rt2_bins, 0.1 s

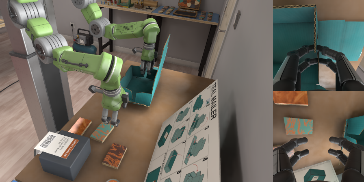R 481 -274 81, -2 31 -95, -3 95 31, 53, tips 18 -34 134, 18 35 134, -18 34 134, -18 -35 134. L 482 142 43, 4 -1 -100, 0 100 -1, 0, tips 19 -1 141, 18 -14 144, -18 -7 134, -18 7 135. Base. Camera 708 -793 593, -23 78 -58, 94 33 6

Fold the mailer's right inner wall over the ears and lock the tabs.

0 128 128 128 129 128 128 148 128 128 128 128 128 128 128 128 128 128 128 128 128 128 128 128 128 128 255 128 128 128 128 128 128 128 128 128 128 128 128 128 128 128
